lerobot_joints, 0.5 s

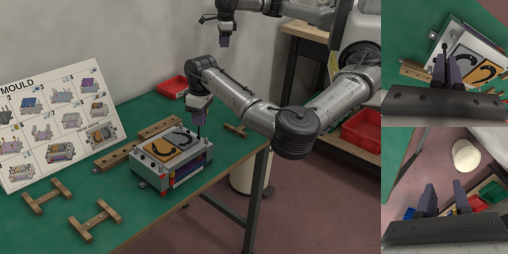R joints 85 44 -75 103 89 -102 43, 521 -217 187, 0 0 -100, 27 -96 0, 31. L joints 78 62 -71 104 86 -99 -152, 506 368 152, 1 0 -100, 21 98 0, 6. Torso joints 270. Base. Camera 321 1276 754, 19 -81 -56, -97 -23 1
{"right_j1.pos": 85.3, "right_j2.pos": 44.1, "right_j3.pos": -75.0, "right_j4.pos": 103.3, "right_j5.pos": 89.5, "right_j6.pos": -102.1, "right_j7.pos": 43.4, "right_grip.pos": 33, "left_j1.pos": 77.6, "left_j2.pos": 62.1, "left_j3.pos": -70.8, "left_j4.pos": 103.6, "left_j5.pos": 85.8, "left_j6.pos": -98.9, "left_j7.pos": -152.2, "left_grip.pos": 6, "t1.pos": 269.7, "forward.pos": 0.0, "left.pos": 0.0, "turn_left.pos": 0.0}

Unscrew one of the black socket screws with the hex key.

{"right_j1.pos": 85.3, "right_j2.pos": 44.1, "right_j3.pos": -75.0, "right_j4.pos": 103.3, "right_j5.pos": 89.5, "right_j6.pos": -102.1, "right_j7.pos": 43.4, "right_grip.pos": 33, "left_j1.pos": 77.2, "left_j2.pos": 62.0, "left_j3.pos": -70.3, "left_j4.pos": 103.6, "left_j5.pos": 85.6, "left_j6.pos": -99.1, "left_j7.pos": -141.3, "left_grip.pos": 0, "t1.pos": 269.7, "forward.pos": -0.1, "left.pos": 0.0, "turn_left.pos": 0.0}
